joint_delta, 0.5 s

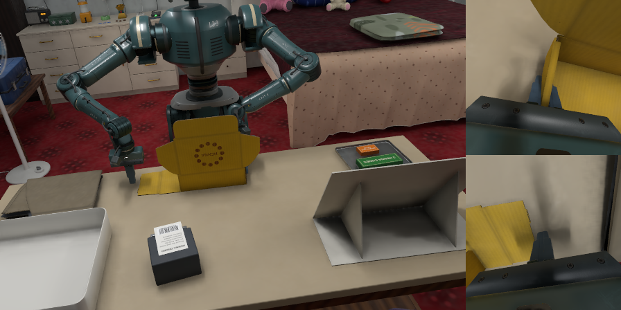R joints 53 58 -76 100 68 -77 43, 420 -303 825, -1 -1 -100, -1 -100 1, 0. L joints 72 30 -111 107 31 -68 97, 456 93 821, 51 -1 -86, -3 -100 0, 9. Torso joints 443. Base. Camera 1644 -45 1593, -86 8 -51, 13 99 -8

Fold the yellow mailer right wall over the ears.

R486489496477491520495501 L485494493486468503518491 T499 B500500500
